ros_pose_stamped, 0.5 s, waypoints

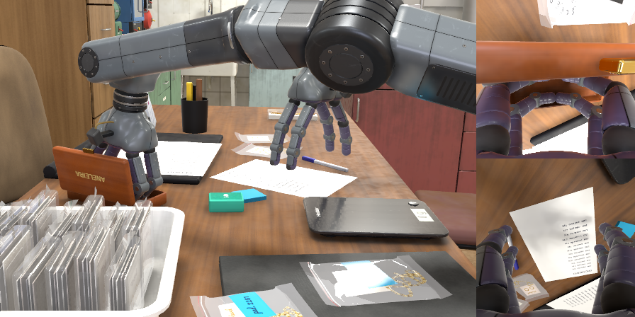R 666 114 814, 0 0 -100, 0 100 0, 151, tips 22 -87 176, 22 87 176, -22 87 176, -22 -87 176. L 818 481 754, 16 5 -99, 95 26 17, 12, tips 22 16 156, 22 -15 156, -22 -8 156, -22 8 156. Camera -62 1002 1101, 71 -66 -26, -68 -73 2
right_pose: {position: {x: 0.6659, y: 0.1140, z: 0.8143}, orientation: {x: 0.000, y: -1.000, z: 0.000, w: 0.000}}
right_gripper: {position: 0.1513}
right_thumb: {thumb_x: 0.0221, thumb_y: -0.0874, thumb_z: 0.1760}
right_index: {index_x: 0.0221, index_y: 0.0872, index_z: 0.1761}
right_middle: {middle_x: -0.0221, middle_y: 0.0872, middle_z: 0.1761}
right_ring: {ring_x: -0.0221, ring_y: -0.0872, ring_z: 0.1761}
left_pose: {position: {x: 0.8176, y: 0.4807, z: 0.7545}, orientation: {x: 0.603, y: 0.793, z: 0.070, w: 0.050}}
left_gripper: {position: 0.0123}
left_thumb: {thumb_x: 0.0221, thumb_y: 0.0160, thumb_z: 0.1562}
left_index: {index_x: 0.0221, index_y: -0.0154, index_z: 0.1561}
left_middle: {middle_x: -0.0221, middle_y: -0.0080, middle_z: 0.1557}
left_ring: {ring_x: -0.0221, ring_y: 0.0082, ring_z: 0.1558}

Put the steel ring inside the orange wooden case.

right_pose: {position: {x: 0.6660, y: 0.1140, z: 0.8141}, orientation: {x: 0.000, y: -1.000, z: 0.000, w: 0.000}}
left_pose: {position: {x: 0.8179, y: 0.4804, z: 0.7643}, orientation: {x: 0.603, y: 0.793, z: 0.070, w: 0.050}}
left_gripper: {position: 0.0249}
left_thumb: {thumb_x: 0.0221, thumb_y: 0.0229, thumb_z: 0.1561}
left_index: {index_x: 0.0221, index_y: -0.0217, index_z: 0.1561}
left_middle: {middle_x: -0.0221, middle_y: -0.0220, middle_z: 0.1557}
left_ring: {ring_x: -0.0221, ring_y: 0.0215, ring_z: 0.1557}
